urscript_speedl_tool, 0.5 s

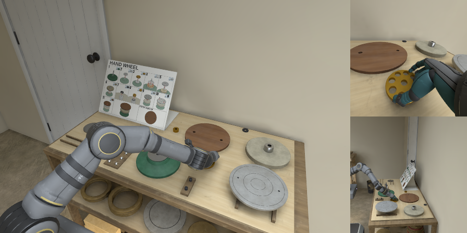R 142 673 693, -20 82 54, 94 0 34, 47, tips 14 -2 103, 13 80 103, 5 36 59. Base. Camera 701, 1 55 84, 100 -2 0

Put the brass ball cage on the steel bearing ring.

speedl(in_tool([0.014, -0.001, -0.018, 0.00, 0.00, 0.00]), a=5)
rq_move(158)
set_thumb([0.001, 0.002, -0.001])
set_index([0.000, 0.000, 0.000])
set_middle([0.000, 0.000, -0.006])
set_base([0.000, 0.000, 0.000])
